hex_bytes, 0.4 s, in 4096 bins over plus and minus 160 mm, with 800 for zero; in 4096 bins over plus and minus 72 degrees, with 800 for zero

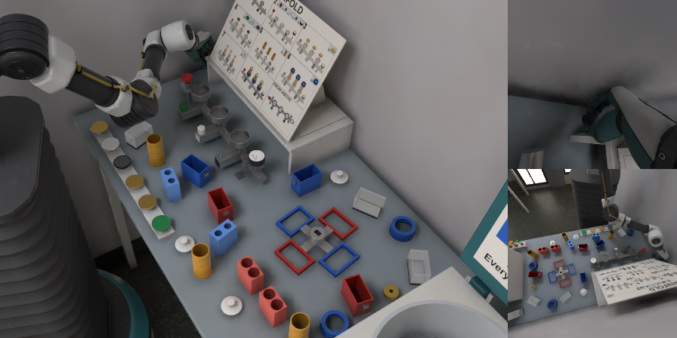R -150 1132 1467, 37 93 7, -2 -6 100, 14, tips 15 32 124, 24 62 125, 7 61 125, -10 42 56, -22 41 51. Base. Camera 1186, 0 74 67, 100 0 0

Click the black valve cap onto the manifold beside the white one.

7EE7AD6FB82080983CFEC800800800800800800800800800800800800800800800800800800
